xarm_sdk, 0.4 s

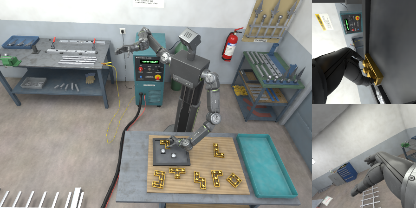R 441 -359 671, 94 24 -24, 28 -95 13, 81, tips 13 -10 103, 18 89 104, 3 90 105, -11 90 102, -24 88 86. L 482 135 44, 50 -61 -62, 77 64 0, 36, tips 13 -6 105, 12 -70 105, 5 -38 52, -9 -35 47, -18 -36 43. Base. Camera 1307 575 1446, -57 -40 -71, -61 79 4
right.set_servo_cartesian([441.5, -358.8, 671.3, 150.4, -74.2, 45.0])
right.set_gripper_position(850)
right.move_thumb(12.5, -10.4, 103.3)
right.move_index(17.8, 89.0, 104.3)
right.move_middle(3.3, 89.6, 105.3)
right.move_ring(-10.6, 89.9, 102.2)
right.move_little(-23.6, 87.9, 85.8)
left.set_servo_cartesian([481.8, 134.8, 43.6, 179.9, 52.0, 129.6])
left.set_gripper_position(377)
left.move_thumb(12.6, -5.8, 104.6)
left.move_index(12.4, -70.4, 105.2)
left.move_middle(5.0, -37.8, 52.3)
left.move_ring(-8.7, -35.2, 47.2)
left.move_little(-18.4, -35.5, 42.8)
base.move(0.0, 0.0, 0.0)

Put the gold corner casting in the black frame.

right.set_servo_cartesian([441.2, -358.9, 671.4, 150.1, -74.3, 45.3])
left.set_servo_cartesian([482.1, 134.9, 41.2, 179.3, 51.0, 129.1])
left.set_gripper_position(219)
left.move_thumb(12.3, -18.8, 103.6)
left.move_index(13.2, -58.4, 104.2)
left.move_middle(5.0, -37.9, 52.3)
left.move_ring(-8.9, -35.3, 47.1)
left.move_little(-18.0, -35.5, 42.6)
base.move(-0.2, 0.1, 0.0)
